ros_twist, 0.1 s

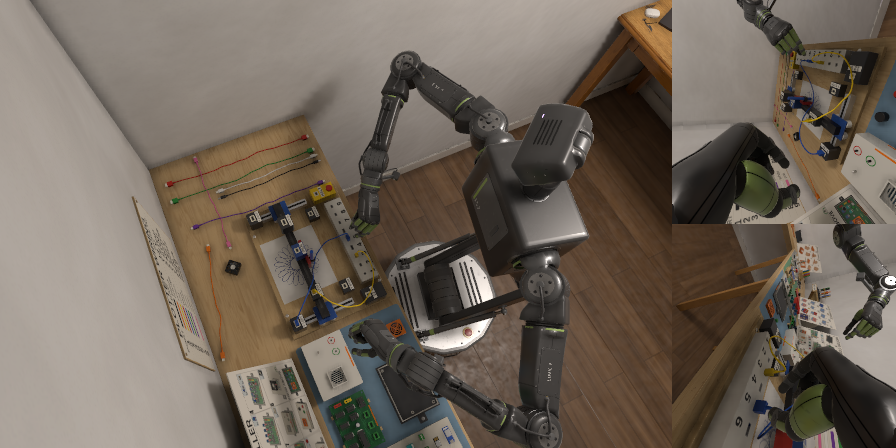R 412 -103 96, 58 25 -78, -20 97 16, 10, tips 15 29 124, 15 64 126, 7 43 75, -10 40 66, -22 39 58. L 497 249 246, 67 0 -75, -1 100 0, 12, tips 15 -28 125, 15 -66 126, 7 -43 74, -10 -40 66, -21 -39 60. Base. Camera 609 400 1424, -10 -37 -92, -98 18 3

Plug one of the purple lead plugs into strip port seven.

right_twist: {linear: {x: -0.028, y: -0.024, z: 0.120}, angular: {x: -0.33, y: -0.13, z: 0.06}}
right_gripper: {position: 0.009}
right_thumb: {thumb_x: 0.000, thumb_y: 0.000, thumb_z: 0.000}
right_index: {index_x: 0.000, index_y: 0.000, index_z: 0.000}
right_middle: {middle_x: 0.000, middle_y: 0.000, middle_z: 0.000}
right_ring: {ring_x: 0.000, ring_y: 0.000, ring_z: 0.000}
right_little: {little_x: 0.000, little_y: 0.000, little_z: 0.000}
left_twist: {linear: {x: 0.000, y: 0.000, z: 0.000}, angular: {x: 0.00, y: 0.00, z: 0.00}}
left_gripper: {position: 0.012}
left_thumb: {thumb_x: 0.000, thumb_y: 0.000, thumb_z: 0.000}
left_index: {index_x: 0.000, index_y: 0.000, index_z: 0.000}
left_middle: {middle_x: 0.000, middle_y: 0.000, middle_z: 0.000}
left_ring: {ring_x: 0.000, ring_y: 0.000, ring_z: 0.000}
left_little: {little_x: 0.000, little_y: 0.000, little_z: 0.000}
cmd_vel: {linear: {x: 0.000, y: 0.000}, angular: {z: 0.00}}
